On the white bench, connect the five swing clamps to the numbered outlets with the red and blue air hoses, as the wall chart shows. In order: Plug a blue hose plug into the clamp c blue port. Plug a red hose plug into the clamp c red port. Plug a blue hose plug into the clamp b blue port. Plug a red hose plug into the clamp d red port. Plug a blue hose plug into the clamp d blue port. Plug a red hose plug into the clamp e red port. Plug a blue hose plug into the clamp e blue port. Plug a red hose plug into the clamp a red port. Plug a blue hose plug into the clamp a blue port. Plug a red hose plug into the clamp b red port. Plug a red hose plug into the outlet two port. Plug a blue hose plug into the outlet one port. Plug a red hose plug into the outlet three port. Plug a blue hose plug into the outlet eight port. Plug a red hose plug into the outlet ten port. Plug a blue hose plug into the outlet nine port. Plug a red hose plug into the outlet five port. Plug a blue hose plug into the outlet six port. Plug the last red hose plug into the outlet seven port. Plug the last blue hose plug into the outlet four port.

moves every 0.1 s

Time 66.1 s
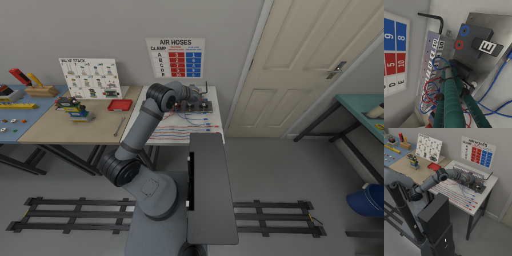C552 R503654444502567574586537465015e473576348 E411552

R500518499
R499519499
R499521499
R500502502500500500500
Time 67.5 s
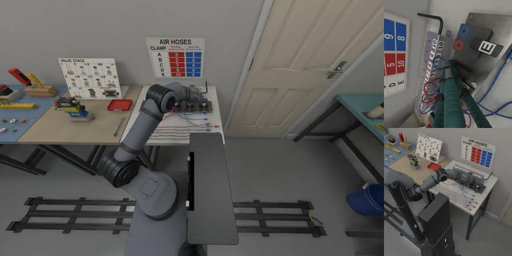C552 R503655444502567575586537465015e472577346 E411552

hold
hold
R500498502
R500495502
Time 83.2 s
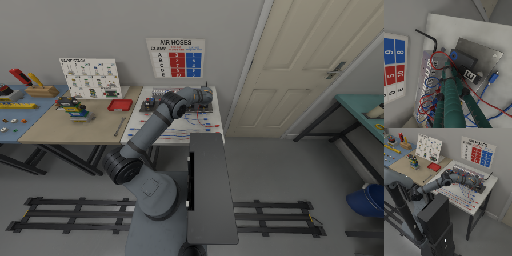C552 R520656444501566575586537466015e483586348 E411552

R500502501497500501500
hold
hold
hold
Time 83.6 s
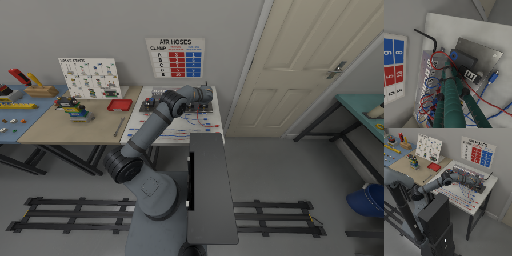C552 R520655443501568573586537465015e483584348 E411552

hold
R499501499498500500500
R499500499
hold
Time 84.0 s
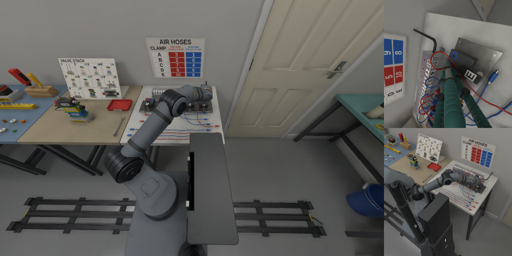C552 R520655443501569572586536464015e483583348 E411552

hold
R500499499500500501510
R500499500500500501507
hold
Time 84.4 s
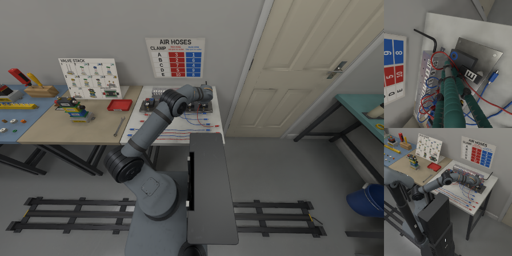C552 R520655443501569572586537464022e483584348 E411552

hold
hold
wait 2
R500493492
R498484484
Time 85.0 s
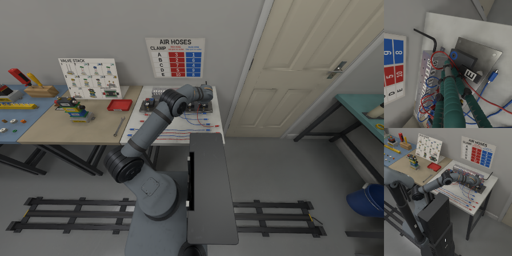C552 R520654441501569572586537464022e483582346 E411552

R493474476499501500500
R485470471497503503500
R472471471491508509500
R460474472485513515500
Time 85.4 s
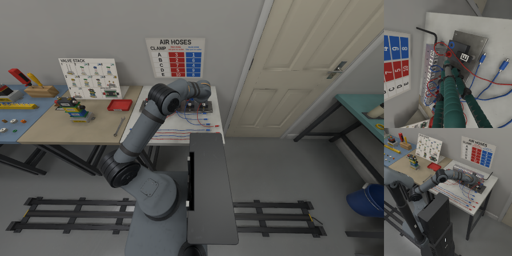C552 R513642431501573569581540457022e476569338 E411552

R454478474482516518500
R452482475481517518500
R452487474480518518500
R452492474480518519500
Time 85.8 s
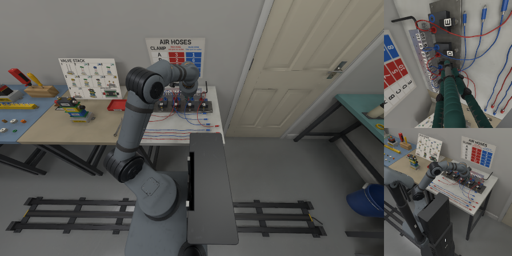C552 R493634419494587548555543429022e465555336 E411552

R452497475480518519500
R452501475480518519500
R451504475481518519500
R452506475481518520500
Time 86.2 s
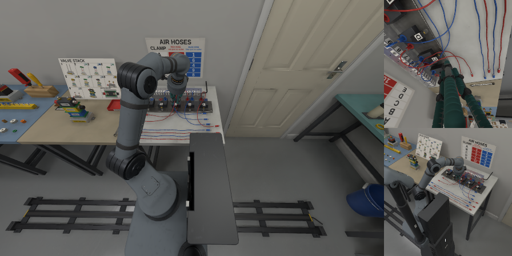C552 R472634408479594527522531408022e460552337 E411552

R452508476481517520500
R453511476481517519500
R453514477481518519500
R454516477482518519500
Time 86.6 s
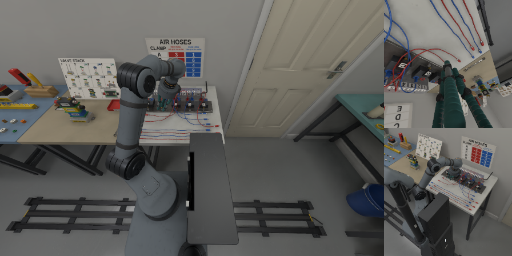C552 R451638398457590510490506401022e459554339 E411552

R455518478482518519500
R456520480482517519500
R455524480483516518500
R456527481486514515500
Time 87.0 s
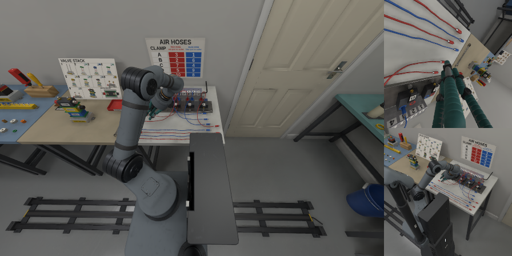C552 R432647389435576502467474409022e459559342 E411552

R461526483492508509500
R468523486497503503500
R477518490
R484513493
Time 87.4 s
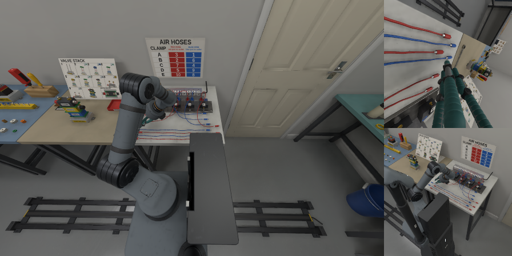C552 R417657383429570502463464414022e455564343 E411552

R493506497
R498501499
hold
hold
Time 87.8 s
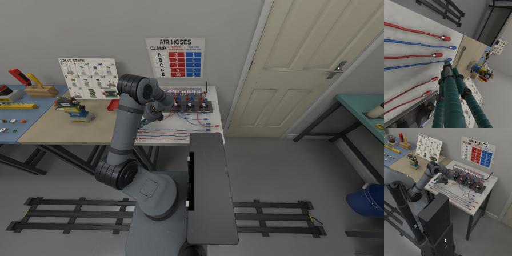C552 R415659382429571502463465414022e454564343 E411552

R485508500500499500500
R471515500
R469517500500499500500
R478514500
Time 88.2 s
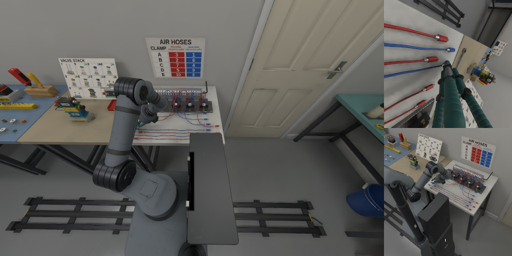C552 R405665382429571500464465414022e449567344 E411552

R489512500
R497510500
hold
R500503500
hold
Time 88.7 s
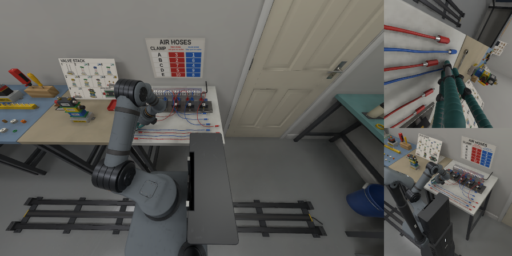C552 R403667383429570501464465414022e447570346 E411552

hold
R500503500500500499490
R500503500500500499490
R500503500500500499490
hold
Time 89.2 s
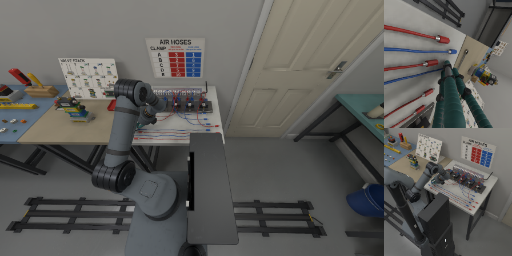C552 R403667383429571501464465414022e447569346 E411552

hold
hold
R499502500500500500483
hold
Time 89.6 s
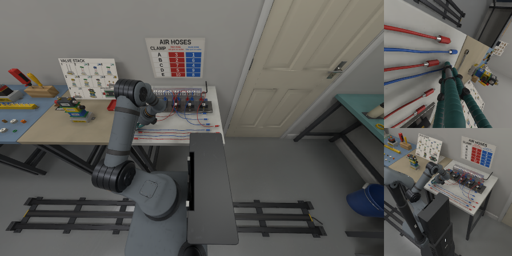C552 R403668383429571501464465414015e447570346 E411552

hold
hold
hold
hold
R499491500
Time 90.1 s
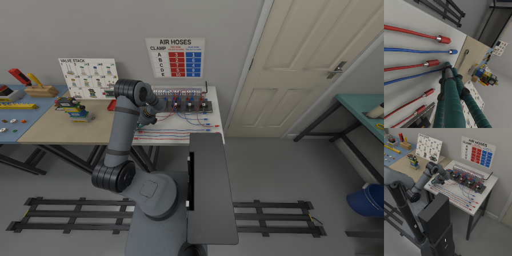C552 R403668382429571501464465414015e447570346 E411552

R501480500
R511470502501499499500
R522465504503497498500
R536465507506493494500
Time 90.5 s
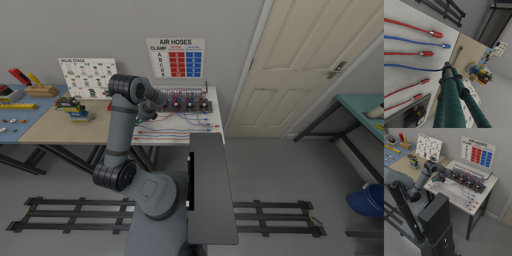C552 R408656383431572502464468412015e448562341 E411552

R547468509509489490500
R553471510511487488500
R556473510513487487500
R557475510513486486500
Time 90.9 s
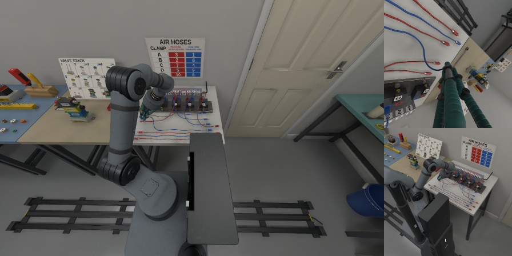C552 R429643387444583504476489404015e453553335 E411552

R558477510513486486500
R558480511513486486500
R559483511513487486500
R560485510513487486500
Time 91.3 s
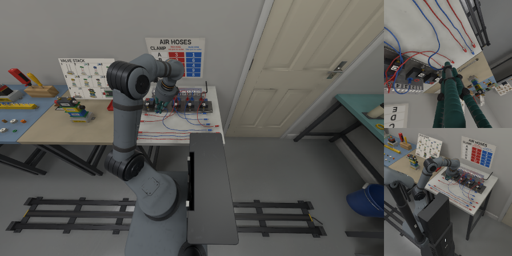C552 R454634391461591512497511401015e458549332 E411552

R561486510514486486500
R561488511514486485500
R561490511514487485500
R560492511513488486500e515502497
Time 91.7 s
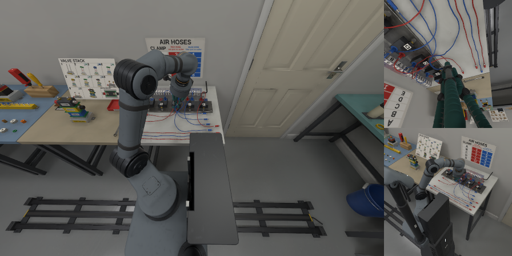C552 R481628396477594525522530407015e464548330 E411552

R561494511513488487500e518504498
R561495511514487486500e520505499
R561496512514487486500
R560497513514487486500
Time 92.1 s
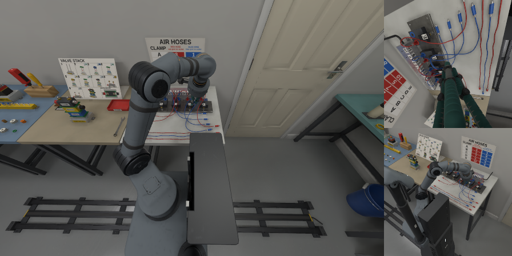C552 R508626401489591540546540421015e473550331 E411552

R560498516514488486500
R559499521514488486500
R556501525514488486500
R549504535514487486500
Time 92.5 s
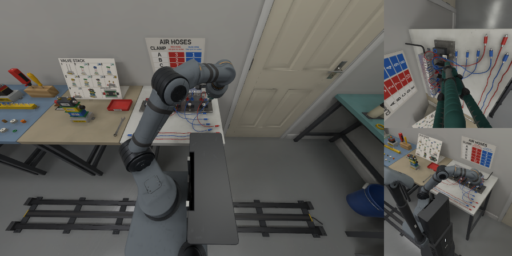C552 R533626409498583556568542440015e487556334 E411552

R538507544514488486500
R518512552514489487500
R497518555512490489500
R481526551508494493500
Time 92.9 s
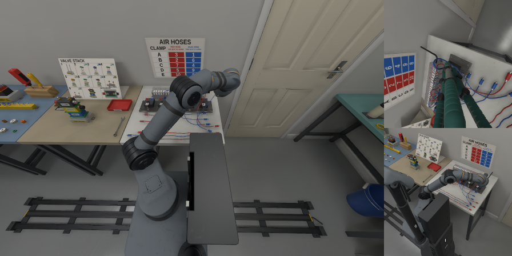C552 R543631429501572569584537461015e496567343 E411552

R473532543504498497500
R472533529502500499500
R474531516
R479525506
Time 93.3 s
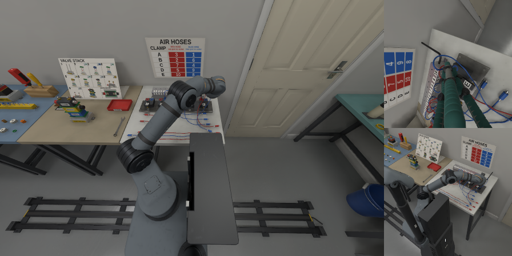C552 R533644442501569572586536464015e491576349 E411552

R485518502
R492509501
hold
hold
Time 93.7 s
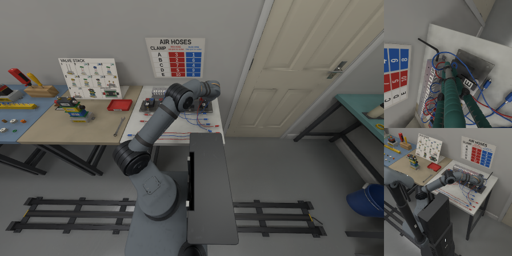C552 R529649443502569572586536464015e489578350 E411552

hold
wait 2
R499500500
hold
hold
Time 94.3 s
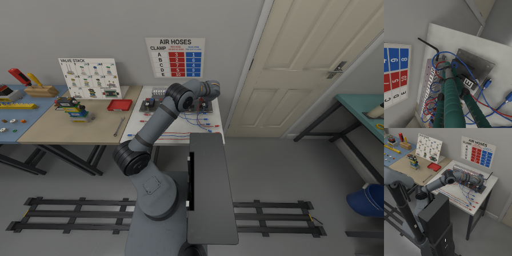C552 R529649443501569572586536464015e489578350 E411552

hold
R500502500
R500504500
R500505501
R500505501
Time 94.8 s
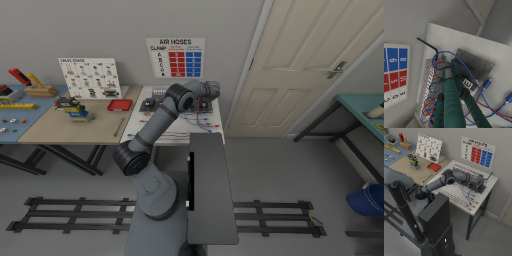C552 R529651443501569572586536464015e489579350 E411552

R499506500
R500506500
R500505500
R500505500
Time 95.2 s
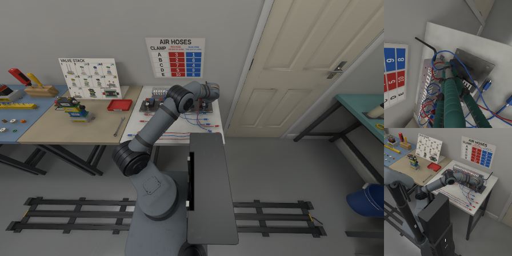C552 R529653443501569572586536464015e489581350 E411552

R500506500
R500508499
R500509499
R500511499
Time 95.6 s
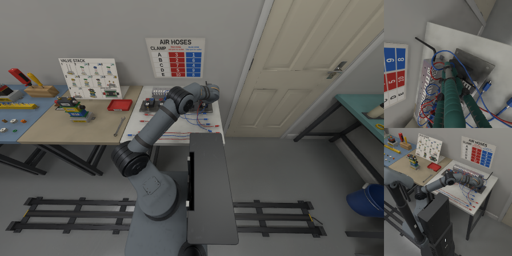C552 R529654444501568573586537464015e489582350 E411552

R500513499
R500514499
R500516499
R500518499
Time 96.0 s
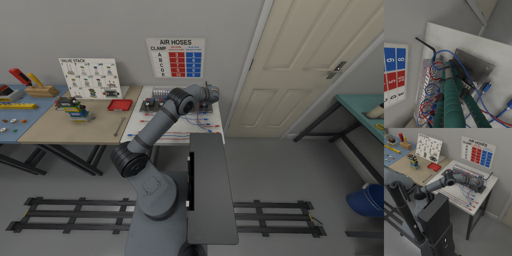C552 R529655444502567574586537465015e490583351 E411552

R499519499
R499519500
R499521500
R501502502500500500500
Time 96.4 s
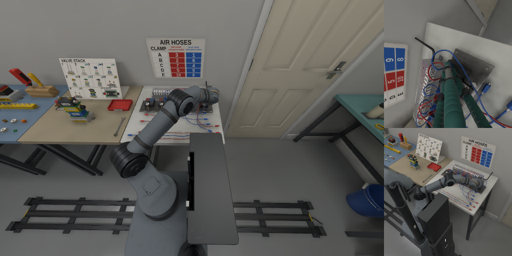C552 R529656444502566575586537465015e490585351 E411552

R501502502499500500500
hold
hold
hold
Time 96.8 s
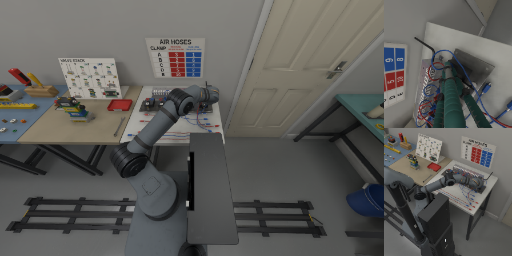C552 R529655443502567574586537465015e489584350 E411552

hold
R501500501
R501499501
hold
hold
